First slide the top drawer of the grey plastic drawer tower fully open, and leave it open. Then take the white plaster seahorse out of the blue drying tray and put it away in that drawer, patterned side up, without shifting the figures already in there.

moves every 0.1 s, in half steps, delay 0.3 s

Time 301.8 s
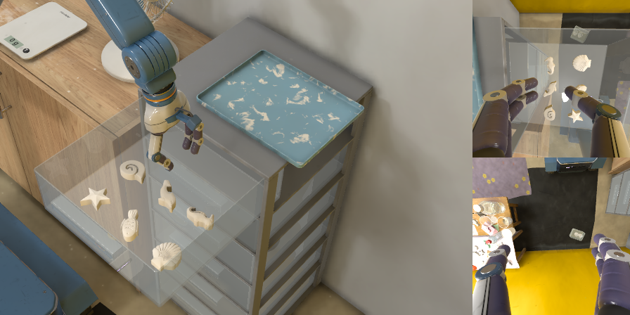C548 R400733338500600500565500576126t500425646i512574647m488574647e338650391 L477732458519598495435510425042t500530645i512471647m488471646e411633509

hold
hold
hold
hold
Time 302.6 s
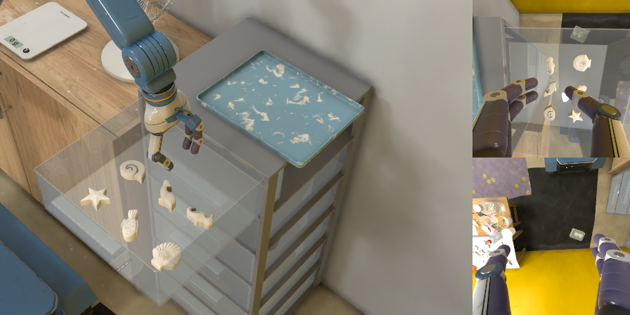C548 R400733338500600500565500576126t500425646i512574647m488574647e338650391 L477732458519598495435509425042t500530645i512471647m488471646e411633509

hold
hold
hold
hold
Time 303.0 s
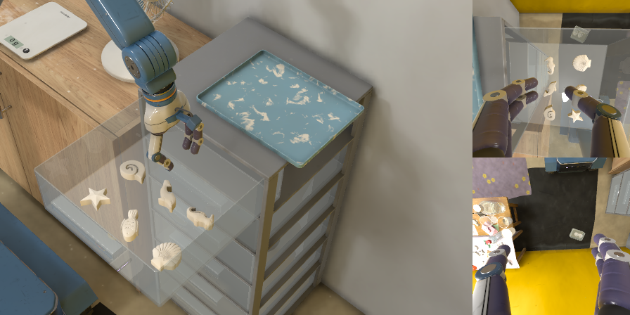C548 R400733338500600500565500576126t500425646i512574647m488574647e338650391 L477732458519598495435509425042t500530645i512471647m488471646e411633509

done
